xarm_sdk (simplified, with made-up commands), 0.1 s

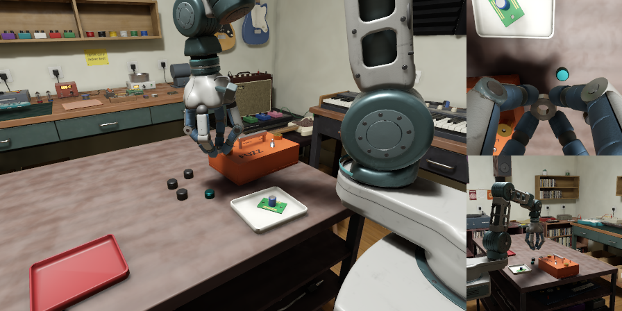R 515 135 1000, -3 -6 -100, 75 66 -6, 24, tips 0 -22 158, 21 0 157, 0 21 157, -22 0 158. Base. Camera 29 404 1222, 77 -50 -41, -55 -83 -3
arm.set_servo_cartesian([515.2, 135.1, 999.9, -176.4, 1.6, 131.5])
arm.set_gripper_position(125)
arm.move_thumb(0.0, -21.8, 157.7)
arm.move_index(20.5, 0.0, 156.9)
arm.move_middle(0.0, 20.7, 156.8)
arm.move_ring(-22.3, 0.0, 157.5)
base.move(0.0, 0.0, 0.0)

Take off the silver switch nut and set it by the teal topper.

arm.set_servo_cartesian([511.3, 158.8, 972.2, -176.4, 2.5, 111.8])
arm.set_gripper_position(45)
arm.move_thumb(0.0, -15.3, 155.2)
arm.move_index(13.2, 0.0, 154.7)
arm.move_middle(0.0, 14.3, 154.5)
arm.move_ring(-13.5, 0.0, 154.0)
